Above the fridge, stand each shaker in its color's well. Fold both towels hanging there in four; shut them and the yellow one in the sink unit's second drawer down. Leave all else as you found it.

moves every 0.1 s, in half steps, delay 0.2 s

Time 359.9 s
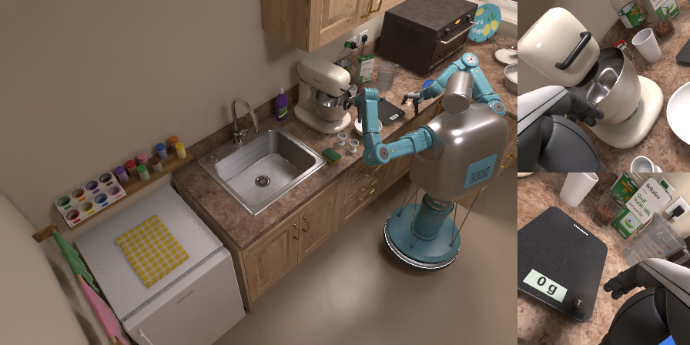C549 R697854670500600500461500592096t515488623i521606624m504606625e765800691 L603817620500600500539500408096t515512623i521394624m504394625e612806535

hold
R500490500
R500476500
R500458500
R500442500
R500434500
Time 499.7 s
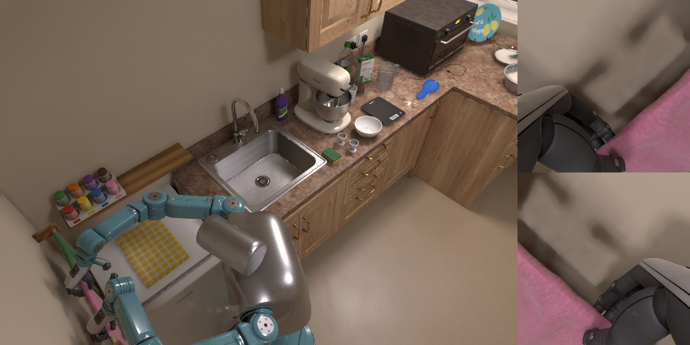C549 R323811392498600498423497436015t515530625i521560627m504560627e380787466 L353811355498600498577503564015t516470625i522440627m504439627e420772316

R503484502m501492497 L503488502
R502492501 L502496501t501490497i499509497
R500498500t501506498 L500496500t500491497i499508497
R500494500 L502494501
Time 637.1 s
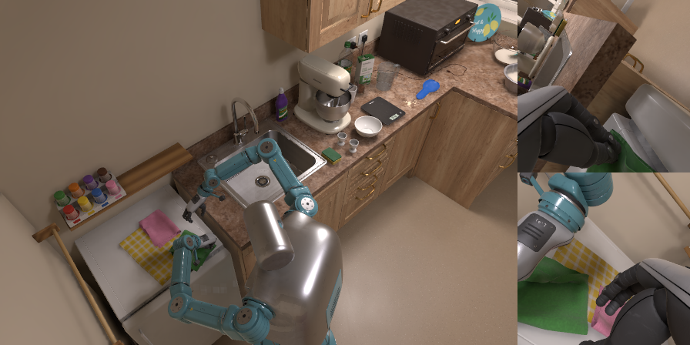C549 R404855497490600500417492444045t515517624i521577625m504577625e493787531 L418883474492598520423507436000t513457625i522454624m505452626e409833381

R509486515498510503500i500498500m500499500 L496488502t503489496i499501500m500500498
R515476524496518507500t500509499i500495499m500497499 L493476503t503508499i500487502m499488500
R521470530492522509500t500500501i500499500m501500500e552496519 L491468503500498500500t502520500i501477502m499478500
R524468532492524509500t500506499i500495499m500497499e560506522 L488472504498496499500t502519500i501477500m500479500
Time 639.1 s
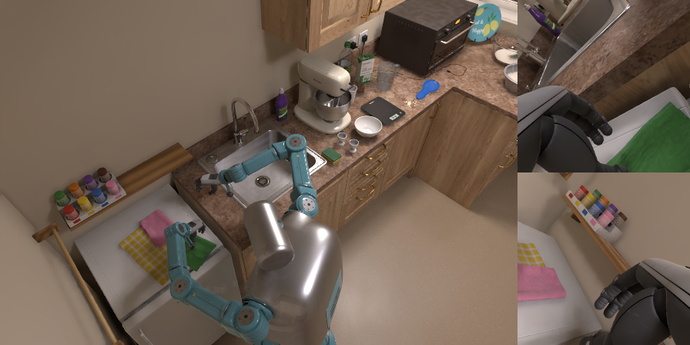C549 R416834519464593510410463522036t515522625i521572626m504572626e523790538 L403876485494600507451503413039t515480625i521426625m504427626e412823394

R501490510501520506500 L499526502
R503494507501516506500 L500522500
R501496506501510503500 L500512500
R501498503 L500506500
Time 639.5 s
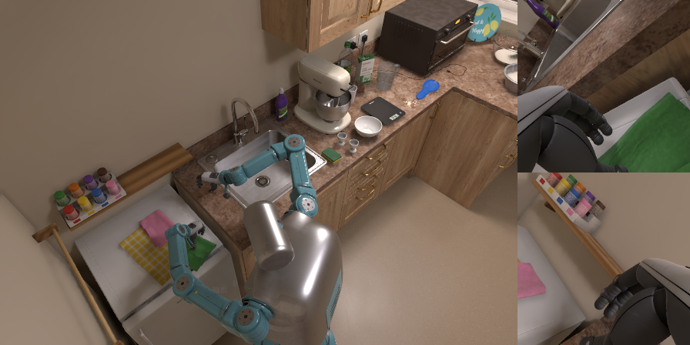C549 R417832522462591516417458536036t515522625i521572626m504572626e521791538 L403881485493600506453502412039t515480625i521426625m504427626e414824396

hold
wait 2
L500502500
L500504500
L500506500
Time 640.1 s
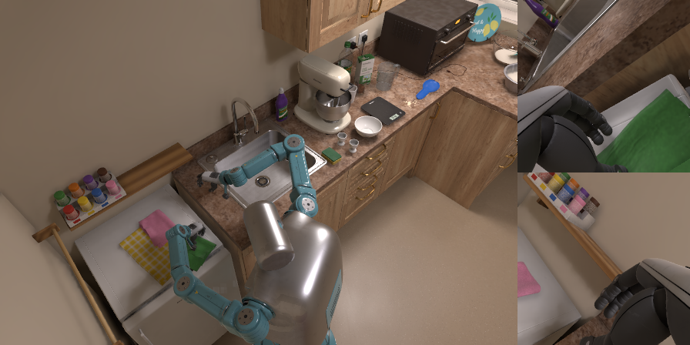C549 R417832523462591518418458539036t515522625i521572626m504572626e521791538 L403882486493600506453502412039t515480625i521426625m504427626e414825396

L500506500
L500506500
hold
hold
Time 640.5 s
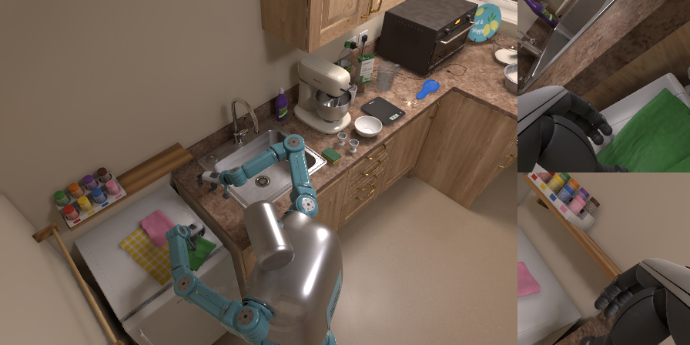C549 R417832523462591518418458539036t515522625i521572626m504572626e521791538 L403883486493600506453502412039t515480624i521426625m504427626e415825397

Lt501500500
Lt501497500m500502499
Lt501493499i500503500m500503499
Lt500496500i500504500m500503500
L500506500501500498500t500495499m500502500
Lt500499500i500501500
Lt501496500i500502500m500501500
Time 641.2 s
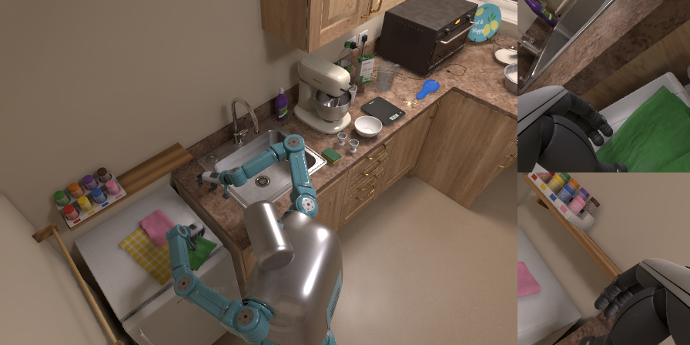C549 R417832523462591518418458539036t515522625i521572626m504572626e521791538 L402883485493600505453501412033t515477624i521428625m504429625e415825397

Lt501491498i499506499m500503499
Lt502483496i499511497m500506498
Lt502482495i499511497m500507498
Li500508498m500506499
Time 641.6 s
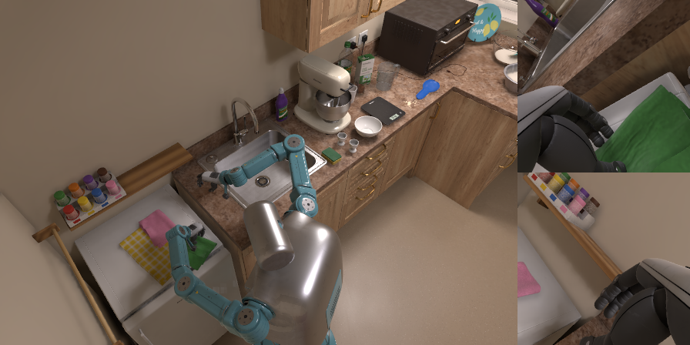C549 R417832523462591518418458538036t515522625i521572626m504572626e521791538 L402884486493600506453502412027t515474624i521432625m504431625e415826397

L501502498i500505499m500504499
L500504500t500499500i500502500m500503500
L500504500t499502502i500500501m500501501
L500506500t499505502i500498501m500500501
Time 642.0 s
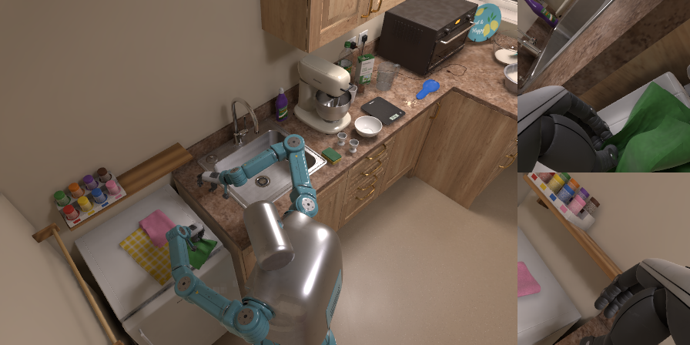C549 R417832523462591518418458539036t515522625i521572626m504572626e521791538 L403884486494600506453502412002t517457619i520442622m504438623e415826397

Lt499505503i500498502m500500501
Lt499505502i501497502
Lt500505502
Lt500506502i501495502m500498501
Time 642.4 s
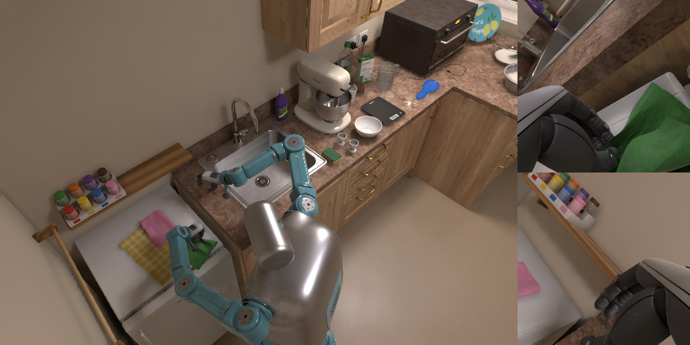C549 R417832523462591518418458538036t515522625i521572626m504572626e521791538 L403884486494600506453503412004t516460621i520443623m504440624e415826397

Lt499506502m500499501
L499506497t499507502
Lt499501502i500500501m500505500
Li500501501
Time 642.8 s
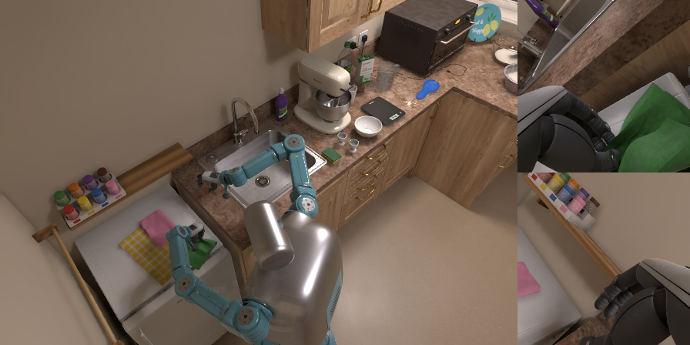C549 R417832523462591518418458539036t515522625i521572626m504572626e521791538 L403884486494600506453503412007t516462623i521442624m504438625e415826397

L498506499t500499501i500502501m500505500
Lt500497501i500503501m500505500
L498506499t500497500i500504500m500506499
Lt500496500i500505500m500506499
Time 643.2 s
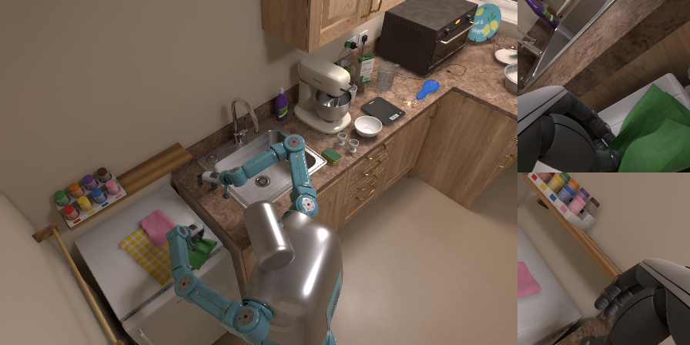C549 R417832523462591518418458538036t515522625i521572626m504572626e521791538 L403884486494600506453503412004t515462624i521443625m504442626e415826397

Lt500494500i500506500m500506500
L498506496m500506500
Lt500498499i500507498m500505499
Lt501489496i499508497m501505497
